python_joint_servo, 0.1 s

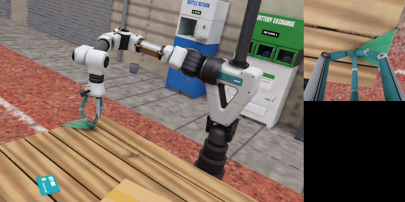R joints 123 74 -121 100 -84 83 -46, 495 -398 24, 0 1 -100, -35 -94 0, 1, tips 0 -6 200, 4 6 200, -7 5 200. Torso joints 258. Base. Camera 1228 371 589, -78 -52 -36, -60 78 17
arm.servo_j([2.141, 1.295, -2.106, 1.738, -1.469, 1.453, -0.808])
arm.gripper.move(0.001)
arm.move_thumb(0.000, -0.006, 0.200)
arm.move_index(0.004, 0.006, 0.200)
arm.move_middle(-0.007, 0.005, 0.200)
torso.move(0.258)
base.move(0.000, 0.000, 0.000)

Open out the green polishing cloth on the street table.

arm.gripper.move(0.015)
arm.move_thumb(0.000, 0.012, 0.194)
arm.move_index(-0.013, -0.008, 0.191)
arm.move_middle(0.012, -0.007, 0.191)
